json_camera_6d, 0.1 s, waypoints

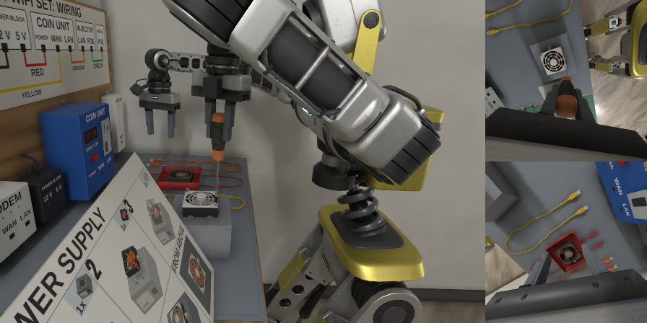R -249 -90 926, -6 94 34, -95 -16 27, 60. L -50 -59 635, -7 95 31, 90 20 -39, 29. Base. Camera 447, 6 -94 -34
{"right": {"position": [-0.249, -0.090, 0.926], "rotation": [-0.305, 0.305, -0.902, -0.950, -0.159, 0.267], "gripper": 0.060}, "left": {"position": [-0.050, -0.059, 0.635], "rotation": [0.434, -0.250, 0.866, 0.898, 0.199, -0.392], "gripper": 0.029}, "base": [0.000, 0.000, 0.000]}

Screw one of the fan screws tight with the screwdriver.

{"right": {"position": [-0.249, -0.090, 0.926], "rotation": [-0.301, 0.304, -0.904, -0.952, -0.158, 0.264], "gripper": 0.060}, "left": {"position": [-0.050, -0.059, 0.636], "rotation": [0.140, -0.300, 0.944, 0.988, 0.110, -0.112], "gripper": 0.000}, "base": [0.000, 0.000, 0.000]}
